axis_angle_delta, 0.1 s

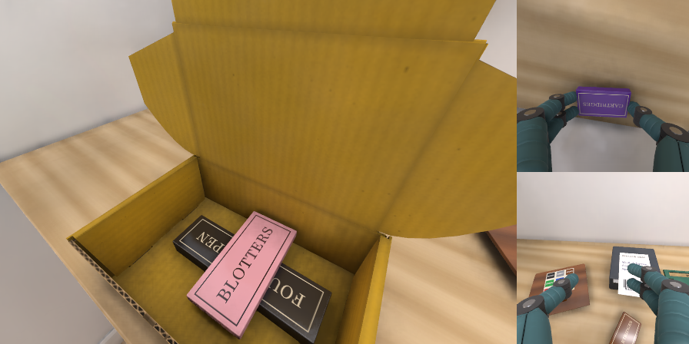R 446 -319 952, 81 13 -58, 15 -99 -1, 69, tips 0 -44 145, 12 43 147, -12 42 146. L 637 420 831, 16 1 -99, -15 99 -1, 68, tips 0 43 146, 12 -42 147, -12 -42 147. Base. Head 34 39. Camera 179 48 1029, 65 43 -63, 55 -83 0

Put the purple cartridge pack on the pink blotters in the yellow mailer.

right position: 0.0 0.0 -0.1; gripper: 6.9; thumb: 0.0 0.0 0.0; index: 0.0 0.0 0.0; middle: 0.0 0.0 0.0
left position: 0.0 0.0 -0.1; gripper: 5.3; thumb: 0.0 -1.3 -0.1; index: 0.0 1.0 -0.1; middle: 0.0 1.2 -0.1
base: -0.2 0.0 0.0
head: 0.0 -0.1
